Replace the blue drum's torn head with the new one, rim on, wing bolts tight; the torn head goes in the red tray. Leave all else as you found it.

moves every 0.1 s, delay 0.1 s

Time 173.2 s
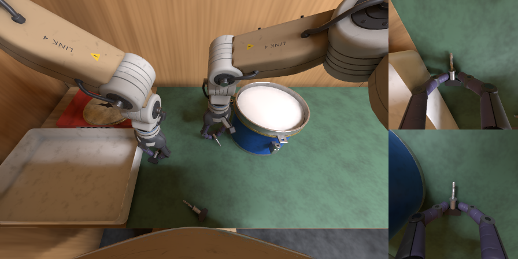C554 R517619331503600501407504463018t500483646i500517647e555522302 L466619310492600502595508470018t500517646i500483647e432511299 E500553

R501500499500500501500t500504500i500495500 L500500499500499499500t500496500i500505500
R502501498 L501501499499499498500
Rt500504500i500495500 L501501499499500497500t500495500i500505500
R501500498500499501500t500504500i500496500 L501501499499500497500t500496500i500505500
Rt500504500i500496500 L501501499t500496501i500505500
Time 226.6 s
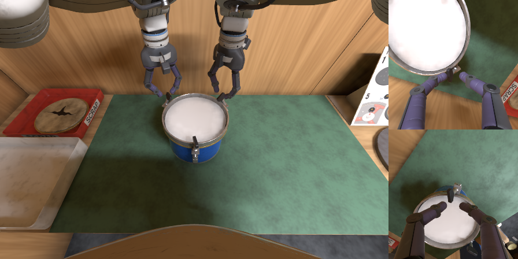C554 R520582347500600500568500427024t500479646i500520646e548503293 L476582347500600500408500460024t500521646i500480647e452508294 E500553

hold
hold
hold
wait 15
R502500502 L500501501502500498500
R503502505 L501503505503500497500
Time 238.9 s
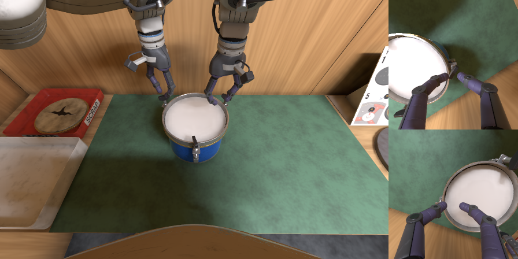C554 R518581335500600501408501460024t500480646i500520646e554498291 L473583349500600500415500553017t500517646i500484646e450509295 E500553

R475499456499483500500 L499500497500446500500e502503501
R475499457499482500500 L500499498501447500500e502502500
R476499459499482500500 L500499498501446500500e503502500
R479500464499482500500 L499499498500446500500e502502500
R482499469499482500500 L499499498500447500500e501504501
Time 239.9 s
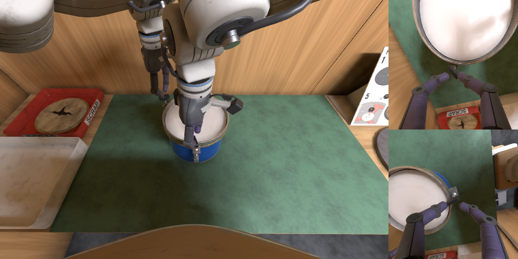C554 R499582305501600501478501402024t500480646i500520646e548489282 L473583349500600500487500401017t500517646i500484646e451510296 E500553

R501498499500448500500 L499499498500461500500
R500499499500447500500 L500499498500475500500e503506501
R500499499500447500500 L500499497500488500500
R500499499500448500500e498498497 L499499497500496500500
R500498499500449500500e501501502
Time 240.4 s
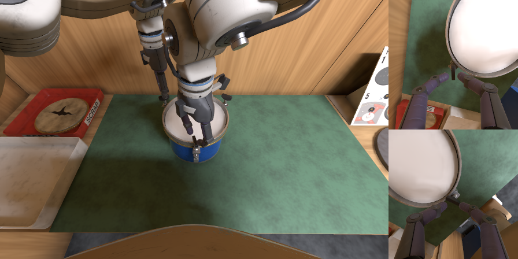C554 R499582305500600500568500427024t500480646i500520646e546486278 L473583349500600500538500407017t500517646i500484646e452511296 E500553

R501499500500448500500e502503504 L500499498
R501499499500448500500
R500499499500449501500e501501502
R500498498500463501500
R500499499500478500500
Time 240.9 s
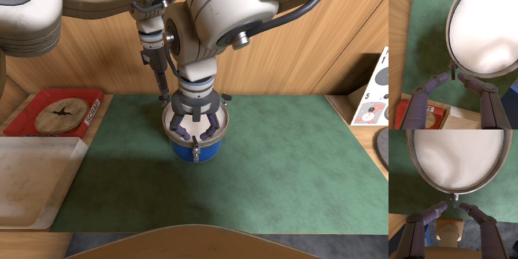C554 R499582305499600500599501511024t500480646i500520646e547486278 L473583349500600500538500408017t500517646i500484646e452512296 E500553

R501499499501489500500
R500499499501495500500
hold
hold
hold
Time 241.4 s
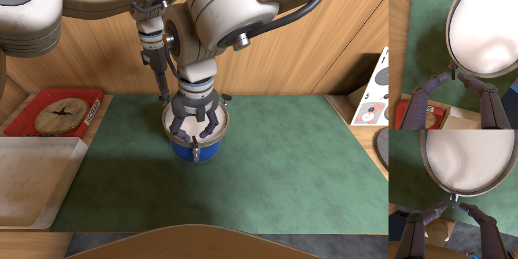C554 R499582305500600500596500527024t500480646i500520646e546485277 L473583349500600500538500408017t500517646i500484646e452512296 E500553

hold
hold
R500498500
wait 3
R500500499 L500500497
R501502499500499500500 L500501497
R501506499 L499505497501501500500
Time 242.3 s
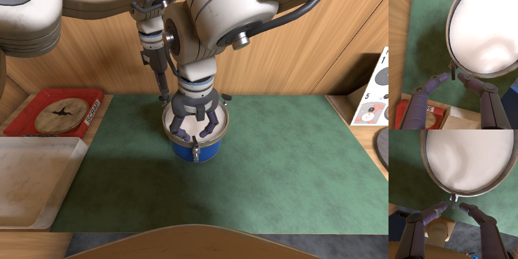C554 R499582305500600500596500527024t500480646i500520646e546485277 L473583349500600500538500408017t500517646i500484646e452512296 E500553

R501510499 L499508498
R500513498e499510511 L500509498
R500512498500499500500e500511512 L500509498
R501507499e501509509 L500506497
R501503499e501506506
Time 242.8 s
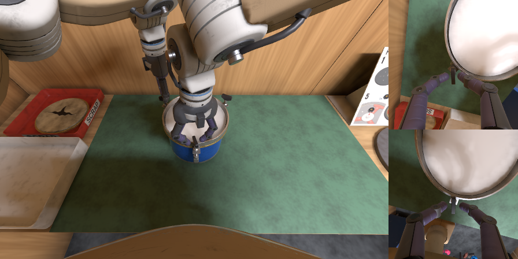C554 R499588305500600500596500528024t500480646i500520646e546489281 L473588349500600500537500407017t500517646i500484646e450513297 E500553

hold
L499499498
R500499499
hold
Rt500504500i500495500
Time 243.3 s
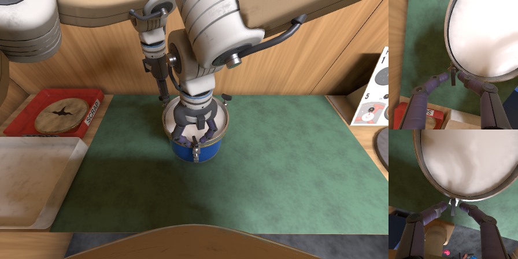C554 R499589305500600500596500528024t500480646i500520646e546490282 L473589349500600500537501407017t500517646i500484646e449514298 E500553

R501499498 L500499497
Rt500504500i500495500
Rt500504500i500495500
Rt500504500i500495500
Rt500504500i500495500
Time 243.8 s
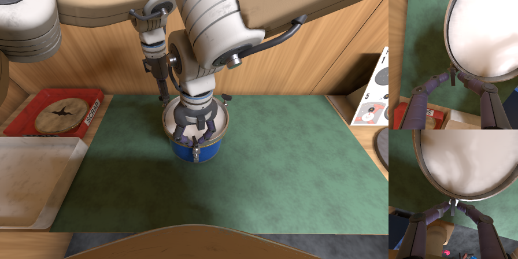C554 R499589305500600500596500528012t500485646i500513647e546490282 L473589349500600500537500407017t500517646i500484646e449514298 E500553

Rt500504501i500495500
Rt500504501i500495500
R500498498t500501499i500497498
R501497497t500502498i500495497
R502496497t500505498i500492497
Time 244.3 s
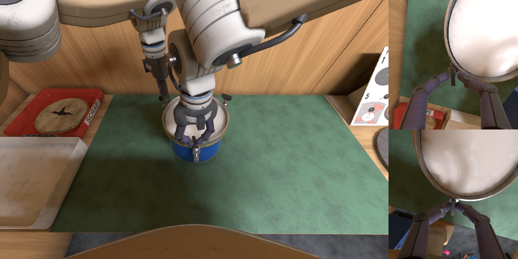C554 R499588305500600500596500528005t500488646i500510647e546490282 L473589349500600500537500407017t500517646i500484646e449514298 E500553

R502495496i500493498
R502495496
R502497496
R502498496
hold
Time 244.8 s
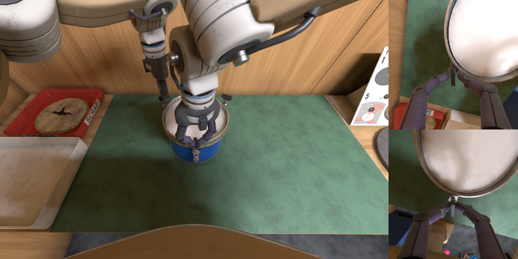C554 R500587303500600500596500528004t500489646i500510647e547488281 L473589349500600500537500407017t500517646i500484646e449514298 E500553

hold
R499500499
R499502499
R499503499
R500503499
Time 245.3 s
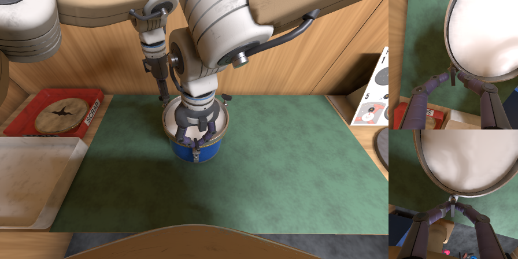C554 R500588303500600500596500528004t500489646i500510647e547489281 L473589349500600500537500407017t500517646i500484646e449514298 E500553

R500502499
hold
hold
R501497499
R500495500
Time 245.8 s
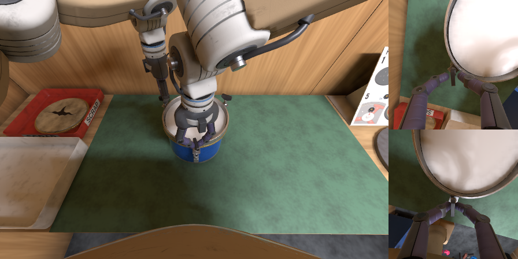C554 R500589303500600500596500528004t500489646i500510647e547489282 L473589349500600500537500407017t500517646i500484646e449514298 E500553

R500496502
R500498503
R500499502
R500500500
R500501499
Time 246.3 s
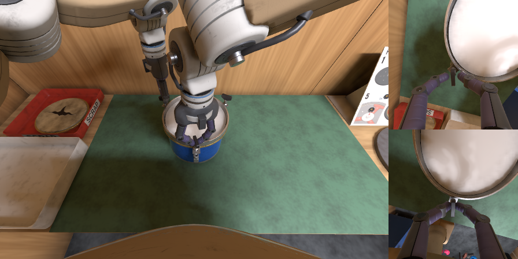C554 R500588305500600500596500528004t500489646i500510647e547489282 L473589349500600500537500407017t500517646i500484646e449514298 E500553

R501502499
R501501498
R500500497
R500499497
hold
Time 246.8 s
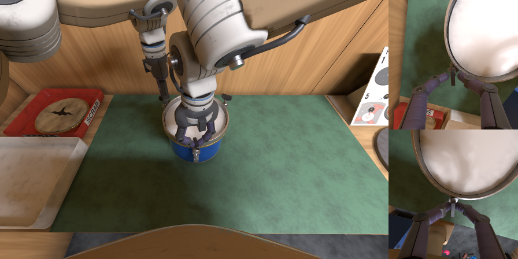C554 R500589304500600500596500528004t500489646i500510647e547490282 L473589349500600500537501407017t500517646i500484646e449514298 E500553

hold
R500499499500502500500t500508496i500488495 L500499498500502500500t500496500i500504500
R500499499500504500500t500521489i500471484 L500500498500504500500
R501499499500509500500t500533478i500455465 L500500497500509500500t500496500i500504500
R501498499500514500500t500539470i500448451 L499499497500515500500t500496500i500505500
R501498499500525500500 L499499498500531500500t500496500
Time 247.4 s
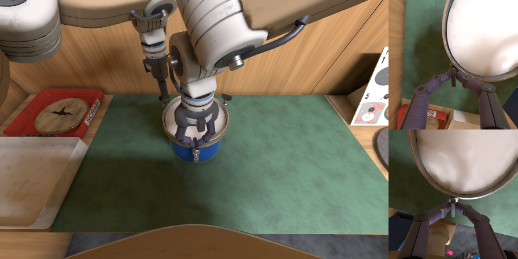C554 R500589304500600500598500522001t500490646i500508646e547490283 L473589349500600500531500405009t500513646i500487646e449514298 E500553

R501498498500536500500i500449452 L500499498500547500500t500498500i500505500
R502498498500541500500 L500499498500554500500t500486493i500522489
R502498498500541500500 L499499498500555500500t500471481i500541470
R502498498501542500500 L499499497500556500500t500461470i500550451e500495498
R501498498501541500500 L500498498500556500500t500463472i500549454e501501500
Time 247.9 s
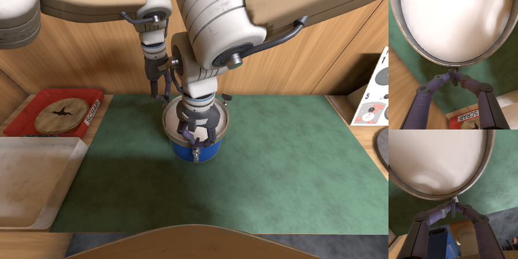C554 R501589304500600500591500459000t500491645i500508646e549493286 L473589348500600500450500413003t500510645i500491646e447509296 E500553

R501498498500542500500 L500497498500557500500i500549454e502504501
R501498497500542501500 L500497498500557500500
R501498497500542500500e503506505 L500498498500556500500e503502500
R501498497500541500500 L500498498500555500500e504504501
R500498497500541500500 L500498498500556500500e504504501
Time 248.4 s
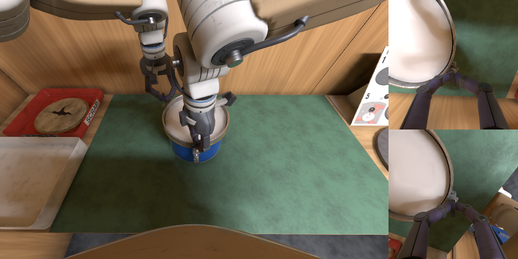C554 R501589303500600500537500407000t500491645i500508646e551496289 L473589348501600500400501499001t500509644i500491646e447508296 E500553

R500498497500541500500 L500498498500556501500e504503500
R500498497500542500500 L500497498501557500500e504503501
R500498497500541500500 L500497498501556500500
R500498497500542500500 L500498498500557500500e504503500
R500498497500543500500 L500498497500557501500e505506501
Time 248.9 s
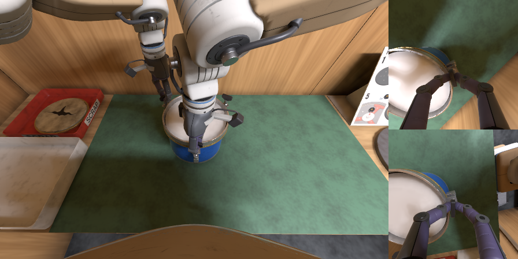C554 R501589303500600500462500407000t500491645i500508646e552500292 L473589348501600500448501586001t500509644i500491646e446508296 E500553

R499498497501542500500 L500497498500556500500e504504501
R499498498501541500500e497500499 L500497498500556500500e503502500
R499498498500541500500 L500498498501556500500e503502500
R499498498500542500500e498502500 L500498497501557500500e503503501
R499498498500542500500e498499499 L500497498500557500500e503503501
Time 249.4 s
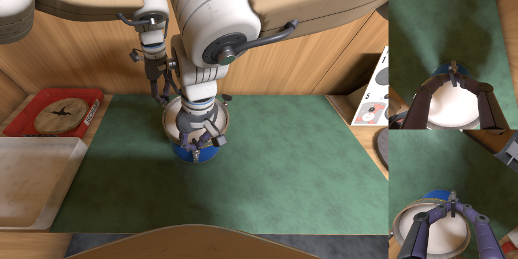C554 R500589302500600500408500461000t500491645i500508646e551502293 L473589348500600499548501588001t500509644i500491646e447508296 E500553

R499498499500542500500 L500497498500556500500e503502500
R499498499500542500500e498502501 L500497498500556500500e502501499
R499498499500542500500e498500499 L499497498500557500500e502502501
R499498499500542500500 L499497498500557500500e501503501
R499498500500542500500 L500497498500556500500
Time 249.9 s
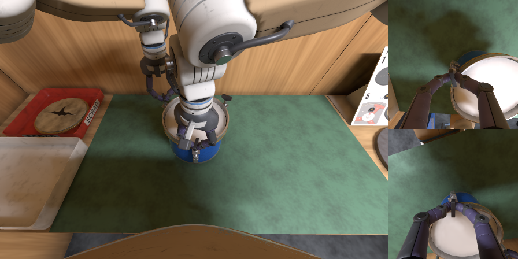C554 R500589302500600500407500537000t500491645i500508646e551502293 L473589348499600499600501502001t500509644i500491646e448508295 E500553

R500498500500542500500e499505502 L500497498500556500500
R500498500500540500500e499499499 L500497498500556500500
R501498500500531500500 L499497498500552500500
R501498500500520500500 L499497498500544499500
R501498499500511499500e499508504 L500498498500528499500
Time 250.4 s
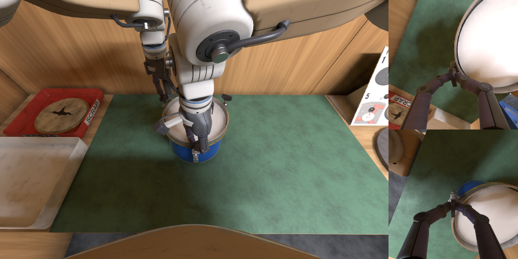C554 R499589303500600500454500589000t500491645i500508646e551503294 L473589348499600500554501416001t500509644i500491646e448505294 E500553

R500498499 L500498498500512500500
R500499499500501500500
L500497498
R501498499 L500497498500500500500
hold
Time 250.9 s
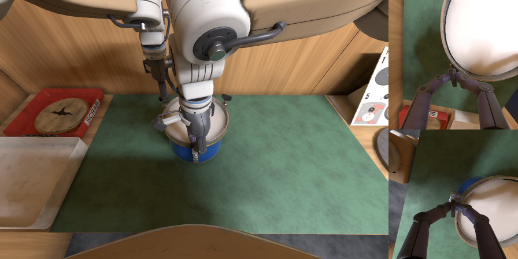C554 R499589303500600500463500593000t500491645i500508646e551506295 L473590348500600500530500405001t500509644i500491646e448504294 E500553

R501498499500499500500t500530480i500457467 Lt500471481i500542468
R501497499500496500500t500511495i500483492 L500497498500496500500t500489495i500517492
R501495499500492500500t500499500i500501500e499490494 L500494499500491500500t500501500i500499500
R502486499500487500500t500497500i500503500 L500486499500486500500t500503500i500497500
R502479499500480500500t500496500i500504500 L500478498500480500500t500504500i500496500
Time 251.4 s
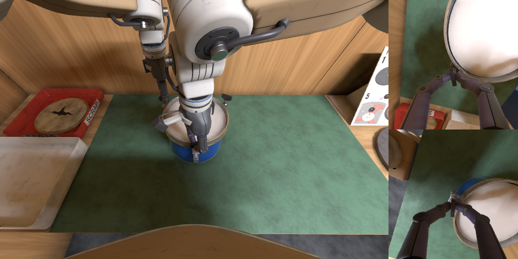C554 R499588303500600500455500589005t500488646i500510647e551504294 L473588348500600500539500408005t500511645i500489646e448504293 E500553

R502484499500467500500t500494499i500507499 L500483498500466500500t500502499
R501494499500454500500t500496500 L500494498500453500500t500502500i500497500
R500499499500449500500i500504500 L500500498500447500500t500502500i500497500e506516507
R500499499500447499500 L500500498500445500500t500502501
R501499499500446499500 L500499497500445500500t500502501
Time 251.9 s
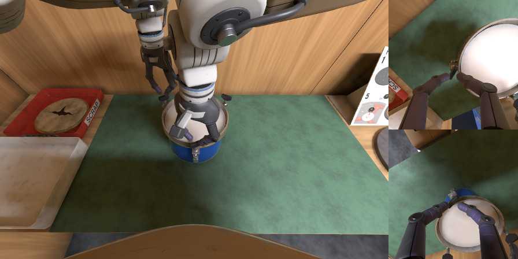C554 R500583303500600500407500536017t500483646i500517646e551497290 L473583349500600500592500460014t500515645i500485646e449505294 E500553

R500498499500446500500 L500499497500446500500
R501498498500447500500 L500499497500446500500e506508502
R501499498500446500500 L500500497500445500500t500501500e504505501
R500499499500447500500 L499499498500446500500e503503500
R500499499500446500500 L499499498500445500500e502502500
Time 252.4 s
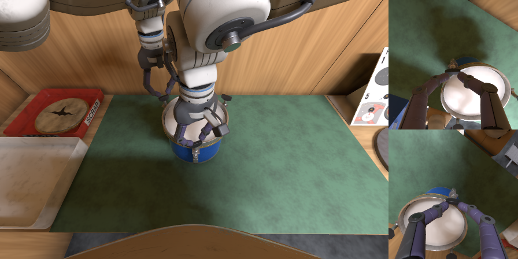C554 R500583303500600500419501441018t500483646i500517647e550493286 L473583349500600500582500557016t500517646i500484646e450510296 E500553

R500498499500447500500 L499499497500445500500e502501500
R501498499500448500500 L500499497500446500500e503501500
R500499499500448500500 L500499498500446500500e502502500
R500499499500447500500 L500499498500445500500e501501500
R500499499500446500500 L499499498500445500500e501503501
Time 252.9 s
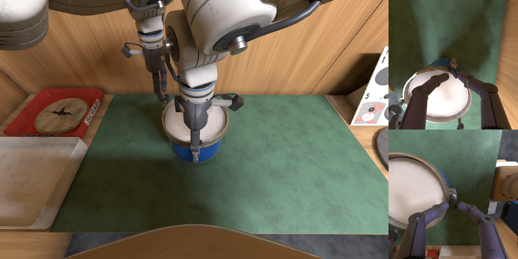C554 R500583303500600500504500400018t500483646i500517647e548488281 L473583349500600500495500600017t500517646i500484646e450509296 E500553

R501499498500446500500 L499499498500445500500e501503501
R501499498500447500500 L500499497500445500500e501503501
R500498499500446501500e500499499 L500499497500444500500e501502500
R500498499500446501500e502502504 L500499498500444500500e501502500
R501499500500447500500e502503504 L500499498500445500500e502502500
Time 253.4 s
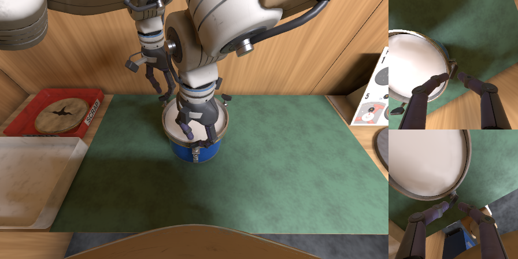C554 R500583303500600500586500450018t500483646i500517647e547485277 L473583349500600500412500548017t500517646i500484646e450509296 E500553

R501499499500447500500e500502503 L500499498500445500500e502503501
R500499498500446500500e500502503 L500499497500445500500e501502501
R500499499500447500500 L500499497500446500500e501502500
R500499499500448500500e500502501 L499499498501446500500e502503500
R500498499500446500500 L499498498501444500500e502504501
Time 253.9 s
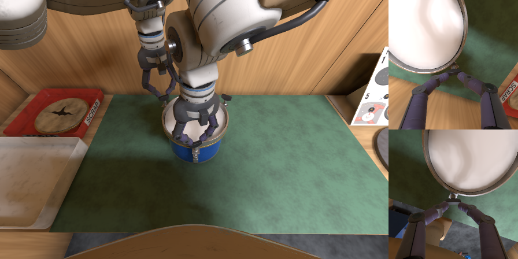C554 R500583303500600500590500544018t500483646i500517647e547485278 L473583348500600500413500450017t500517646i500484646e450509296 E500553

R500498499500447501500e500501502 L500499498500445500500e502502501
R500499499500447500500e501502504 L500499498500445500500e502502500
R501499499500447500500 L500499498500445500500e502505501
R500499499500447500500 L500499498500446500500
R500499498500448500500 L500500497500447500500e504509502
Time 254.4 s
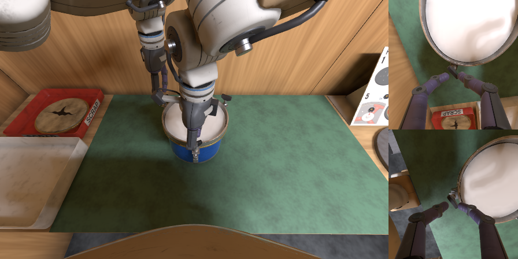C554 R500583303500600499512501599018t500483646i500517647e546485277 L473583349500600500498500400017t500517646i500484646e451510296 E500553

R501499498500463500500 L500508497501461500500
R500499499500477500500 L499515498501476500500
R500499500500488500500 L499512498500489500500
L500505498500495500500
R501498498500499500500
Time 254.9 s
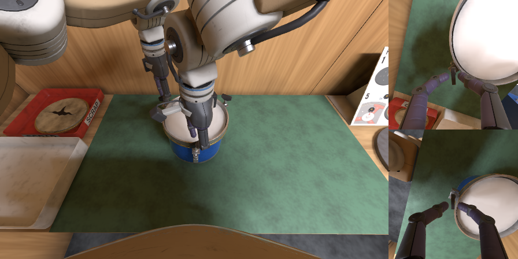C554 R500583303501600500462501592018t500483646i500517647e544484274 L473588349500600500548500412017t500517646i500484646e451515297 E500553

L500500497
hold
R500499499
R500500499
R500502499500499500500
R500505498500497501500
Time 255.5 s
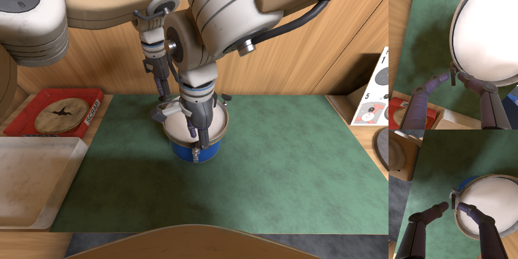C554 R500583303501600499462501592018t500483646i500517647e544484274 L473589349499600500548500412017t500517646i500484646e451515298 E500553

R499508498
R500510498500499500500
R501508499e499508508
R501505499e501507509
Re501504506
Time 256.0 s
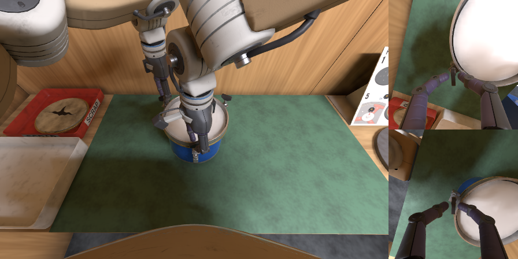C554 R500588303500600499459501591018t500483646i500517647e544486276 L473588349500600500548500412017t500517646i500484646e451515298 E500553

hold
R500499499
hold
Rt500504500i500495500 Lt500496500i500504500
R500500499500502500500 L499500497500502500500
R500501499500504500500t500504500i500495500e502505506 L499501497500504500500t500496500i500504500
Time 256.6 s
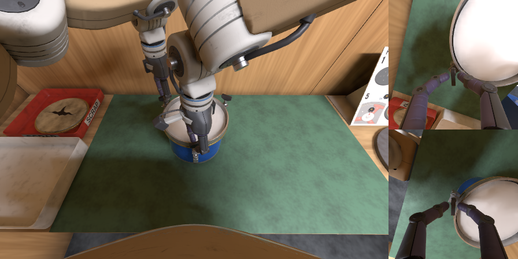C554 R500588303500600499459501591013t500485646i500515647e544487278 L473589349499600500548500412013t500515646i500486646e451515298 E500553

R501500499500508500500t500504500i500495500e504507509 L499501497500508500500t500496500i500504500
R501499499501515500500t500504500i500495500 L500499497500515500500t500496500i500504500
R500499499501531500500t500499500i500495500 L500499497500532500500t500496500i500504500
R500499498500546500500t500507497i500489495 L500499498500547500500t500493497i500512495
R500499499500552500500t500523487i500467479 L499499498500553500500t500478487i500534478
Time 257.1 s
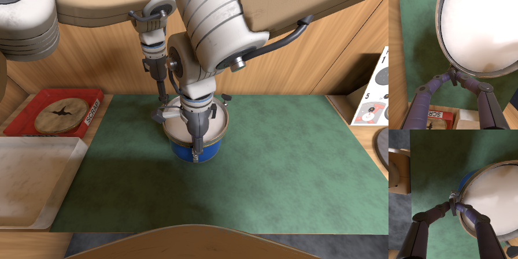C554 R500589303500600500495500600006t500487646i500510647e546489281 L473589348499600500512500401006t500511646i500488647e449513298 E500553

R501499499500553500500t500536475i500452458 L499499498500555500500t500466475i500548458
R500498498500554500500t500538471i500450452 L500498498500556500500t500463472i500550453
R500498498500554500500t500537472 L500498498500556500500e499495498
R500498499500554500500t500536473i500451454 L500497498500555500500e500502501
R500498498500555500500 L500498498500556500500
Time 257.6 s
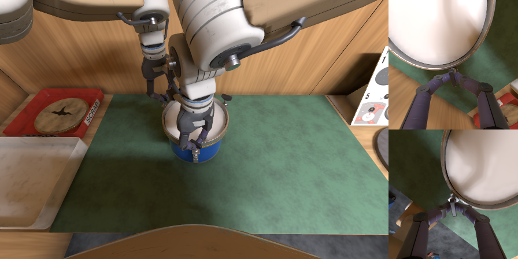C554 R500589303500600500580500560000t500491644i500508646e549493286 L472589348500600500422500438001t500508644i500491645e447508296 E500553

R500498498500554500500 L500498498500556500500e502503501
R500498498500554501500 L500498497500556500500e503504501
R500498498500554501500 L500498498500556500500e503504501
R500498499500554501500 L500497498500556500500e504504501
R500498499500555500500 L500497498500557500500
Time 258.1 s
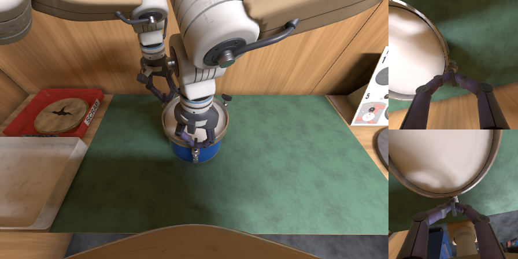C554 R500589303500600500593500464000t500491644i500508645e550498290 L472589348501600500406501535001t500508644i500491645e446508296 E500553

R500498499500554500500e500506504 L500498497500556501500e504502500
R500498499501554500500 L499498497500556501500e505503500
R500498499501555500500 L500498498500556500500e504504501
R499498499501555500500e500507504 L500497498500556500500e504503500
R500498500500553500500e499500499 L500497498500555500500e503502500
